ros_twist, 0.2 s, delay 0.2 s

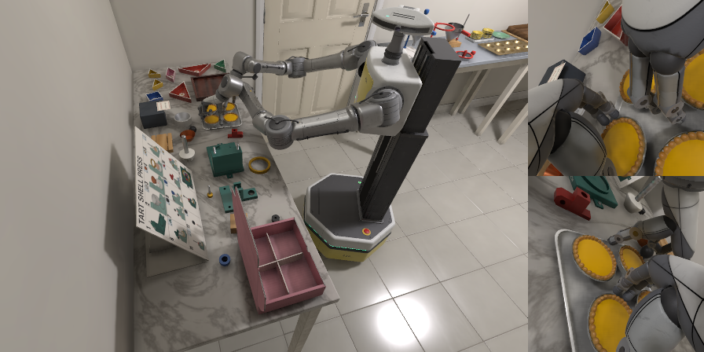R 750 -83 829, 16 -7 -99, 42 91 0, 94, tips 10 -4 134, 26 106 136, 7 106 135, -11 44 71. L 805 39 829, 6 17 -98, -93 35 0, 94, tips 10 4 134, 26 -106 136, 7 -106 135, -11 -44 71. Base. Camera 432 1188 1680, 6 -69 -73, -99 -12 3

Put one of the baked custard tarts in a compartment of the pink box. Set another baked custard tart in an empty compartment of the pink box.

right_twist: {linear: {x: 0.000, y: 0.000, z: 0.000}, angular: {x: 0.00, y: 0.00, z: 0.00}}
right_gripper: {position: 0.084}
right_thumb: {thumb_x: 0.006, thumb_y: 0.023, thumb_z: 0.000}
right_index: {index_x: 0.000, index_y: -0.017, index_z: 0.000}
right_middle: {middle_x: 0.000, middle_y: -0.023, middle_z: 0.000}
right_ring: {ring_x: 0.000, ring_y: 0.000, ring_z: 0.000}
left_twist: {linear: {x: 0.000, y: 0.000, z: 0.000}, angular: {x: 0.00, y: 0.00, z: 0.00}}
left_gripper: {position: 0.087}
left_thumb: {thumb_x: 0.001, thumb_y: -0.015, thumb_z: 0.000}
left_index: {index_x: 0.000, index_y: 0.021, index_z: 0.000}
left_middle: {middle_x: 0.000, middle_y: 0.020, middle_z: 0.000}
left_ring: {ring_x: 0.000, ring_y: 0.000, ring_z: 0.000}
cmd_vel: {linear: {x: 0.000, y: 0.000}, angular: {z: 0.00}}
